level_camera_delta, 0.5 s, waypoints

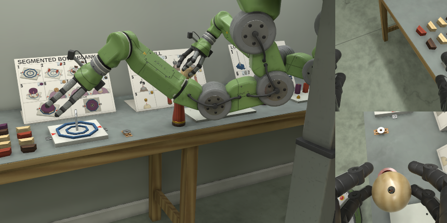R 80 363 1535, -61 77 -20, -31 -1 95, 45, tips 18 -30 147, 18 30 147, -18 34 147, -18 -34 147. L -311 348 1041, -74 67 2, 3 0 100, 126, tips 18 74 147, 18 -74 147, -18 -74 147, -18 74 147. Base. Camera 603, 1 34 94, 100 -2 0

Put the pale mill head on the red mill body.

R470502480499487500499t500500500i500500500m500482496r500518496 L500500500t500500500i500500500m500500500r500500500 B501500500
